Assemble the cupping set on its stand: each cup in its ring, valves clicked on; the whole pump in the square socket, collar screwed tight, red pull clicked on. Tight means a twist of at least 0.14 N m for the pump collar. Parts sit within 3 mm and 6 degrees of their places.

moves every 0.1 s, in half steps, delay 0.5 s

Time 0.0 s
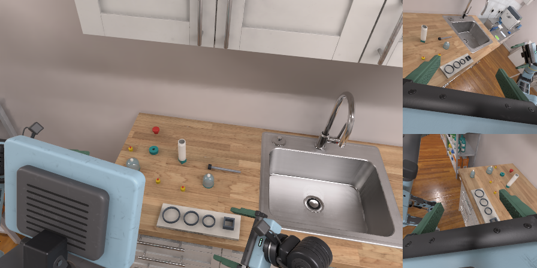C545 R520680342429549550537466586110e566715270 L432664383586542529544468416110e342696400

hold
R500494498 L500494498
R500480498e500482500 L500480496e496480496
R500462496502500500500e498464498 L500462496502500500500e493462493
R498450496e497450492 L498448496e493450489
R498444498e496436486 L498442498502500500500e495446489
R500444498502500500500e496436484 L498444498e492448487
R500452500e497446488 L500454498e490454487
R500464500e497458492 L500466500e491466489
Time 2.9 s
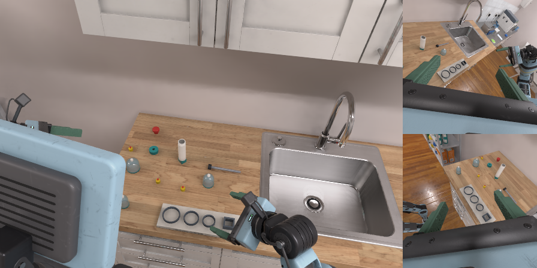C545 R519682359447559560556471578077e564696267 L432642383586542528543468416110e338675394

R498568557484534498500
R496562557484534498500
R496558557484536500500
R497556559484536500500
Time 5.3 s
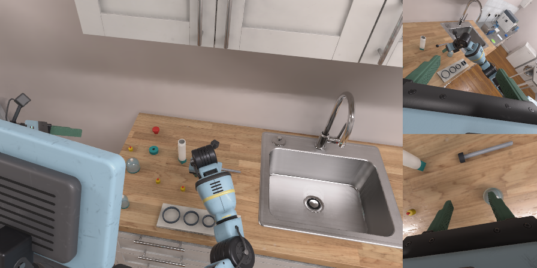C545 R512741432508593535598500480069e528712342 L432642383586542529543468416110e338675393

R540504465498508500500
R529504475498506500500
R515502486
hold
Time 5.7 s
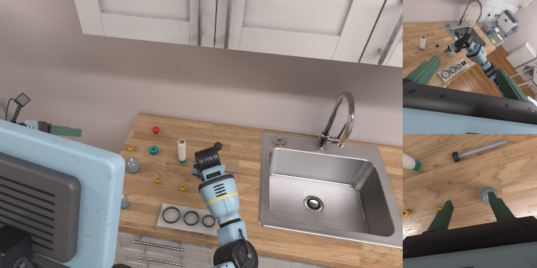C545 R516741429508593535598500478069e530713340 L432642383586542528543468416110e338675394

hold
hold
R501520508
R504542516
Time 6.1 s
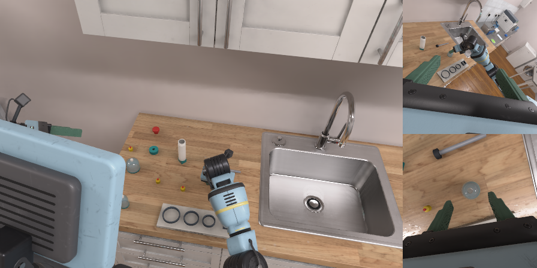C545 R524742422510593534596500472069e537715333 L432642383586542528543468416110e338675394

R504560520
R504560520
R504550518
R504536514
R503518506
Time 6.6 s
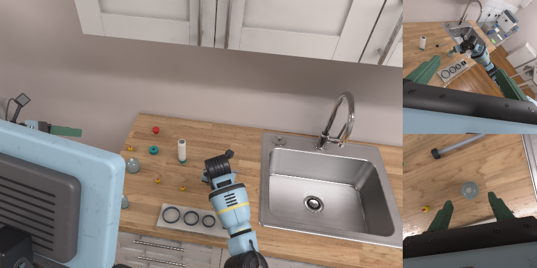C545 R524745423510594534596500472069e536716333 L432642383586542529543468416110e338675394

R500506502
hold
R500500500500500500471
hold
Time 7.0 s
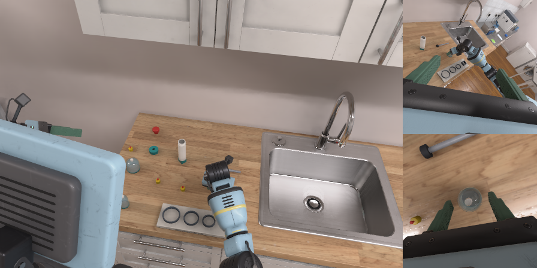C545 R525755427510594534596500472069e534719334 L432642383586542529543468416110e338675394

hold
hold
R500496500
R495480494500500500492
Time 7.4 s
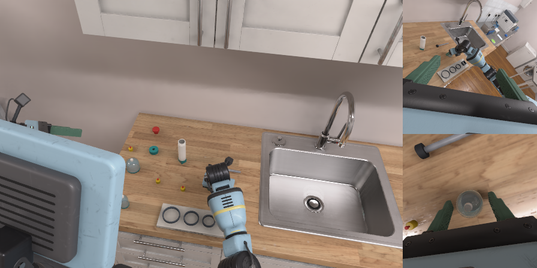C545 R525758427510594534596500472069e533720334 L432642383586542529543468416110e338675393

R490462487
R479456470500496500500e513500488
R466458451500494500500
R452468435500492500500
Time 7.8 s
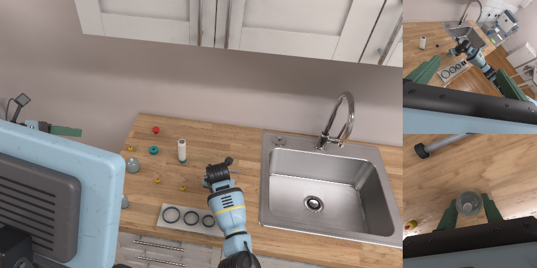C545 R525758427510594534596500472046e533720334 L432642383586542528543468416110e338675394

R443476426498490500500
R439492420498488500500
R438498418498488502500
R441502420498490502500
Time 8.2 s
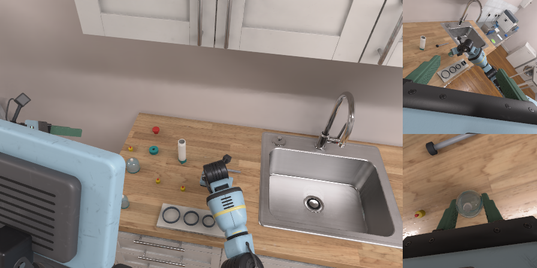C545 R521749421509593535597500475046e536720331 L432642383586542528543468416110e338675394

R446502428498492500500e513508476
R457502442498492500500e516494482
R469502457e513494488
R483500478
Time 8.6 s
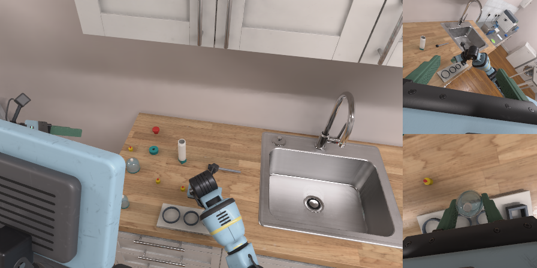C545 R508746404506593536598500483046e541723323 L432642383586542528543468416110e338675394

hold
hold
R500500500
R498502502
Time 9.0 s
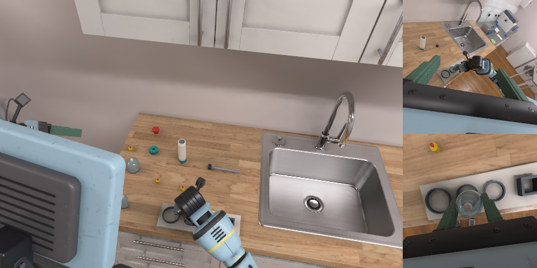C545 R499746393504593536599500487046e543724320 L432642383586542528543468416110e338675394

R500504514
R501508528
R501514528
R500520518
R501524508
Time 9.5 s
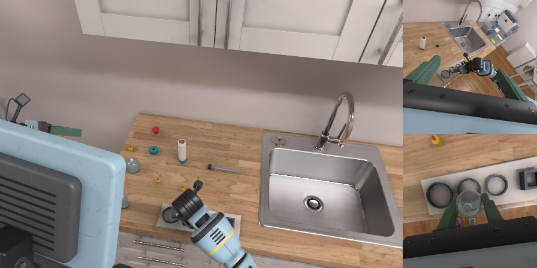C545 R498746391504594535599501488046e544724319 L432642383586542528543468416110e338675394

R500524502
R500522500
R500518500
R500512500
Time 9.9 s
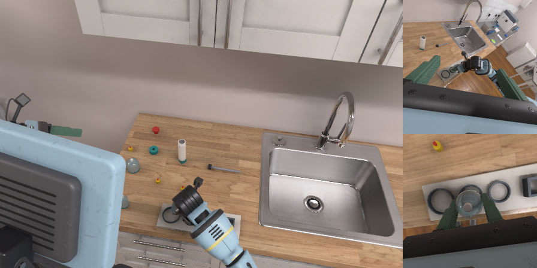C545 R498748396504594535599500488046e542724321 L432642383586542529543468416110e338675394

hold
hold
hold
R500502500500500500514
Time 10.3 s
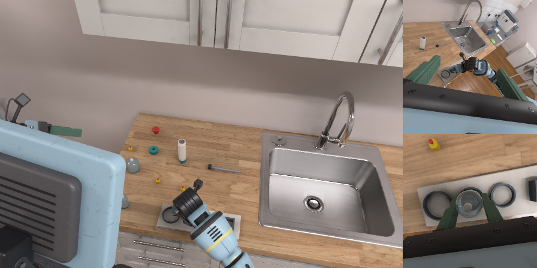C545 R498753396504594535599501488046e542726320 L432642383586542529543468416110e338675394

R500502500500500500513
hold
hold
R500488500
R498466498
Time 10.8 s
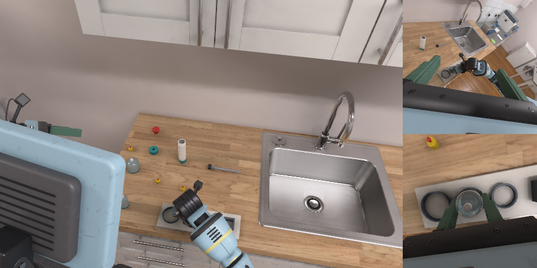C545 R498754396504594535599500488046e541726320 L432642383586542528543468416110e338675394

R484442500500496500500
R466424504500492500500e495458541
R449418508500486500500e496430553
R433420512500482500500e488422558
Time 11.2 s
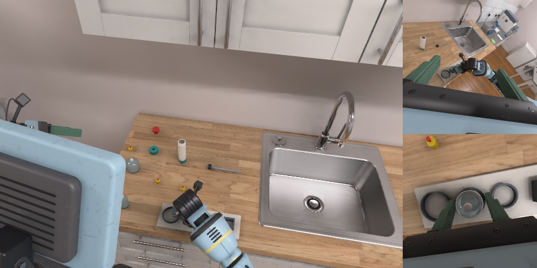C545 R498754396504594535599500488059e542726320 L432642383586542529543468416110e338675394

R419438515498478500504e471440560
R404466519498476500500e450468560
R398496520498476500497
R398518520500476500500
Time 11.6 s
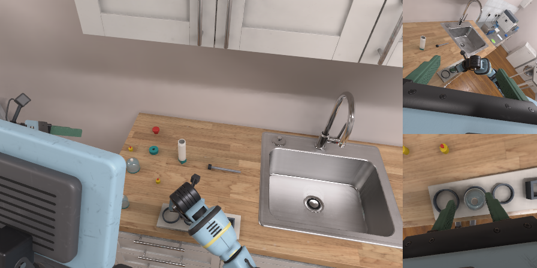C545 R495743397503593535600500490059e541721325 L432642383586542529543468416110e338675394

R398532520500478500500
R398534520500480500500
R400534519500480500500
R405534517500482500500
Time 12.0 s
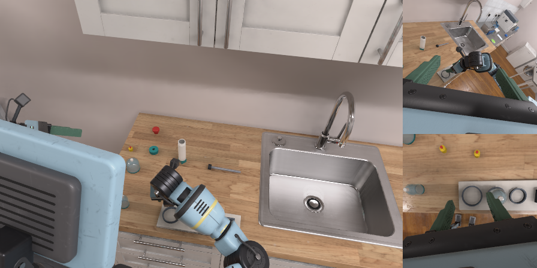C545 R474730400497594535600500508062e531708341 L432642383586542529543468416110e338675393

R417528515502486502500
R437520513502492502500
R462514506500494500500
R484506502
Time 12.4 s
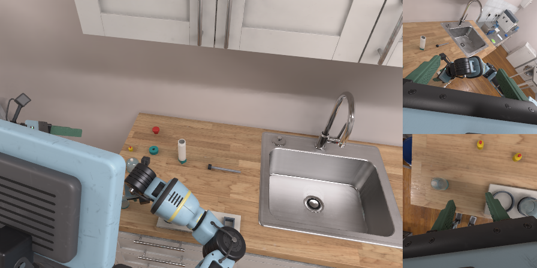C545 R455735404492594533597500523060e520710347 L432642383586542529543468416110e338675394

hold
hold
hold
R499520508
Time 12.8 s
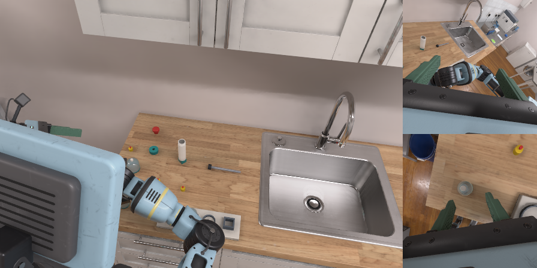C545 R436742408489594532594500533060e506712353 L432642383586542529543468416110e338675393

R496542515500502502500
R494556517
R494556521
R494548517
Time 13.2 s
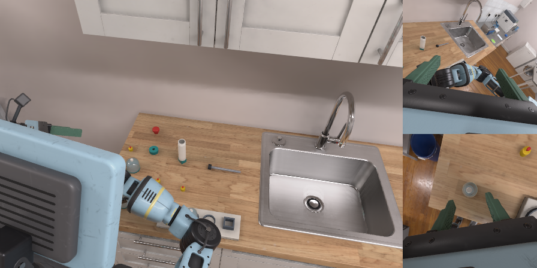C545 R435742408488594532594500534060e506712353 L432642383586542528543468416110e338675394

R495536513502500500500
R497518506
R500506502
R500500500
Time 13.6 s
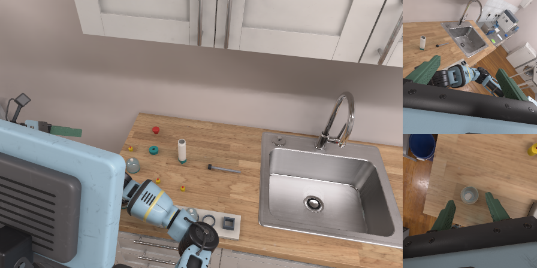C545 R434753412488594532594501533060e504716352 L432642383586542529543468416110e338675394

R500500500500500500471
hold
hold
hold
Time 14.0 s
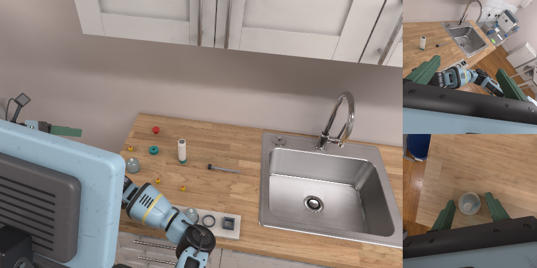C545 R433758413488594533594500533060e502718352 L432642383586542529543468416110e338675394

hold
hold
R502496500500500500492
R506480497
R512460497
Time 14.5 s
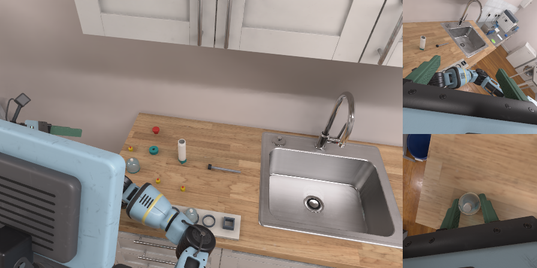C545 R433758413488594533594500533037e502718352 L432642383586542528543468416110e338675394

R529444491500498500500
R549436486500496500500
R560432481498496500500
R568430478498494500500
R574436478500494500500
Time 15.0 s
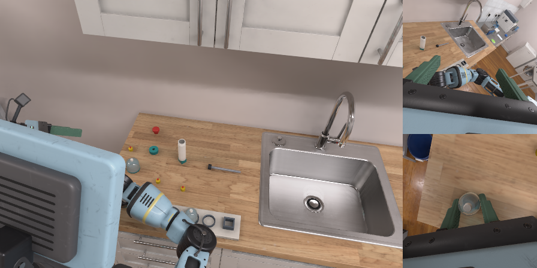C545 R435753413488594533594500533037e504716352 L432642383586542528543468416110e338675394

R582448477500494500500
R590464474500494500500
R593478471498492500500
R597490471498492500500
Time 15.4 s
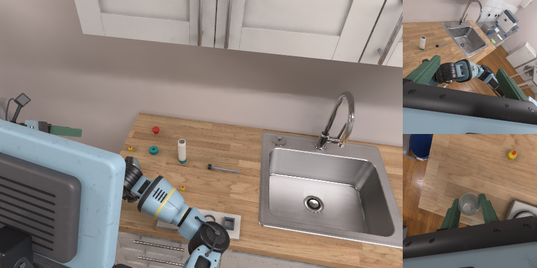C545 R447739409487594532593501537037e515710350 L432642383586542528543468416110e338675394

R597498471500494500500
R597502471500494498500
R597500471500494498500
R598500473500494500500
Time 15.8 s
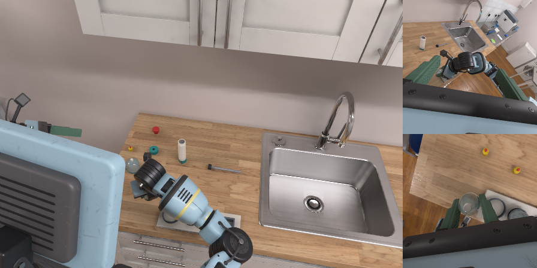C545 R466730403485594532591501541037e531707342 L432642383586542528543468416110e338675394

R597504471500492500500
R595512471500492500500
R590524474498494500500
R570548480498494500500
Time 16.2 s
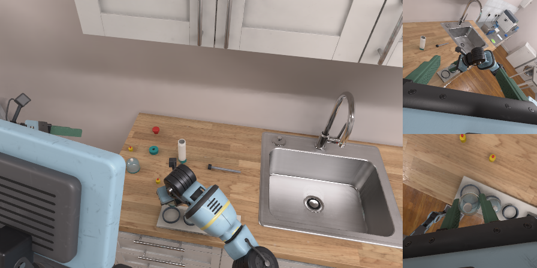C545 R487730397484594531589500546037e545707328 L432642383586542528543468416110e338675394

R547566489
R523564493502496498500
R508548497
R500526500
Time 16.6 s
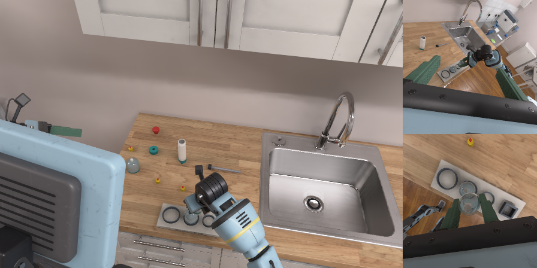C545 R505732391482594530587500550037e553706316 L432642383586542528543468416110e338675394

hold
R500500500
hold
R500502502
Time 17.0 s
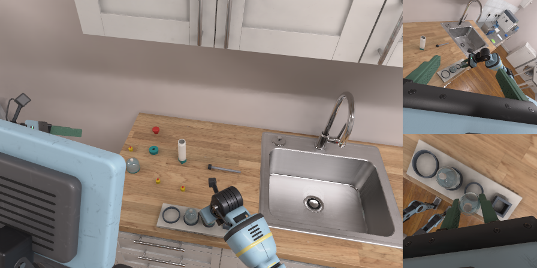C545 R514745389481594530585500553037e557710305 L432642383586542528543468416110e338675394

R498506516
R497510528
R498518522
R499528510500500500500
R500530502
R500524500
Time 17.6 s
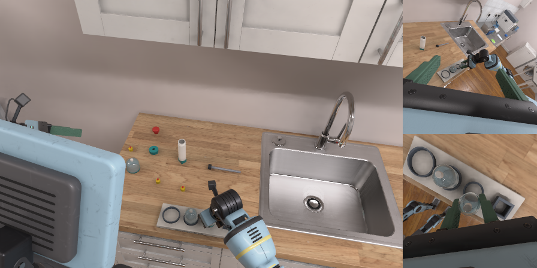C545 R514747389481594530585500553037e556711306 L432642383586542529543468416110e338675394

R500516500
R500506500
hold
hold
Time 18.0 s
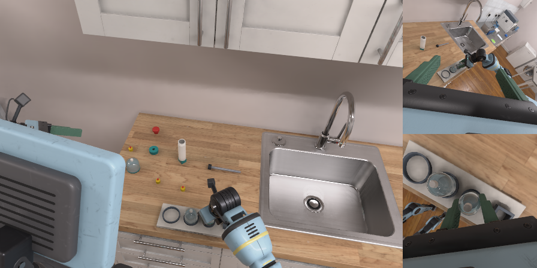C545 R514751393481594529585500553037e555713308 L432642383586542529543468416110e338675394

R500502500500500500514
hold
hold
hold
R502488500 L504510502500498502468
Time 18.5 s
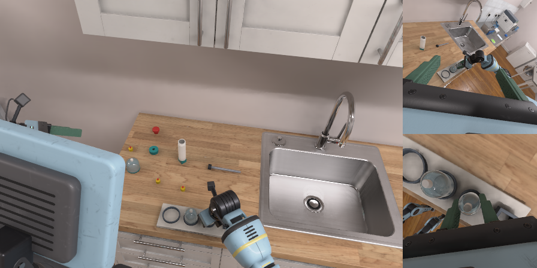C545 R514754393481594530585500553037e554714307 L432642383586542528543468416110e338675393

R506466495 L509532507500498504500
R511454491500508500500 L518556514499496506500
R515458488498522500500 L525578521497492510500
R519466488498532500500 L527592525498490514500
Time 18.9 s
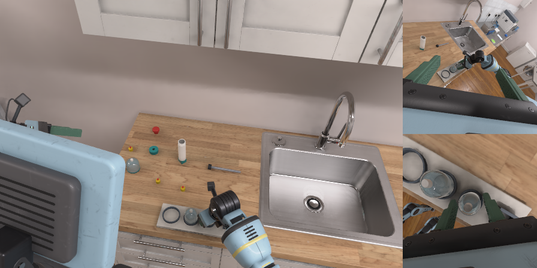C545 R514754393481594529585500553051e554714307 L432642383586542528543468416110e338675394

R521474490500536500500 L526600531498490516500
R521478488498536500500 L522602536496490519500
R523482487498538500500 L519600540494488521500
R522484485498538500500 L515598547494486521500
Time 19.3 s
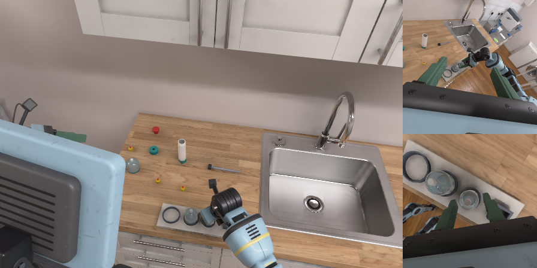C545 R515747392483594530587500549051e556711306 L434651385584545531547469417078e339679394

R522484485498536500500 L512596549494486521500
R522484485498536500500 L506596554495486523500
R522484485498538500500 L503592558493484523500
R522484485500538498500 L499590563492484521500
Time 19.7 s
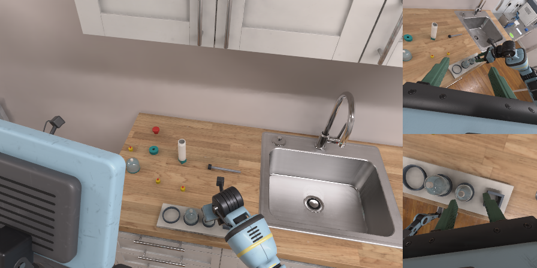C545 R519742390490594533596500528051e557709305 L439670391576554535555473421078e340686395

R522482485500536500500 L495588565490484521500e510516501
R524482483498536500500 L492584567490484521500
R524482483498534500500 L490578572490486521500
R522484483498530500500 L486576574490486519500
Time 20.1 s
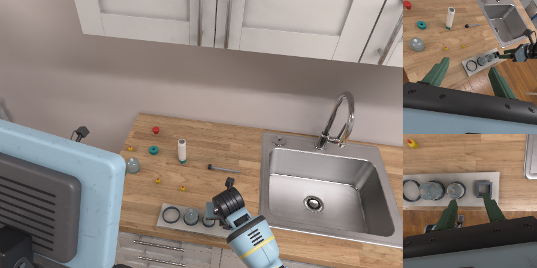C545 R525738386501594533600501496051e559707302 L442693403560569540568481430078e344694395

R521486486498522500500 L482572576492486519500
R513490490500514500500 L481568579492488517500
R506494495500506500500 L479564581492488515500
L477562581491488513500
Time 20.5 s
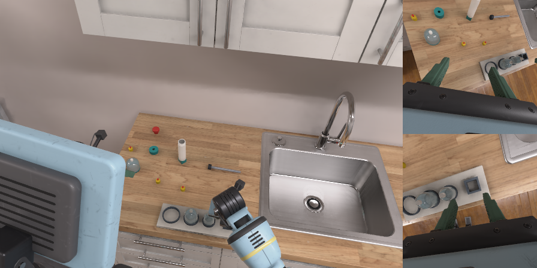C545 R529734383509595531596500472051e559706301 L441710416546579540578487438078e345697395

L477558577493490511500
L479550567495494509500
L486538552497496506500
L492522533500496504500
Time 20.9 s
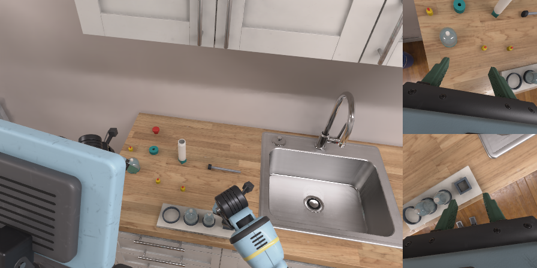C545 R534731380514595529589500455051e560704300 L437728434528588537585495448078e351701396

hold
L498500502500500500500
hold
hold
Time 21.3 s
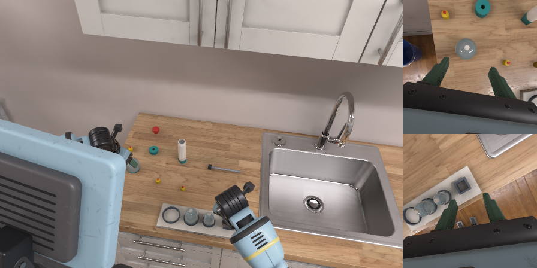C545 R534731380514595528589500455051e560704300 L433740450519592534588499453078e356702396

L507518505
L513538511
L516554514
L516556516502500500500
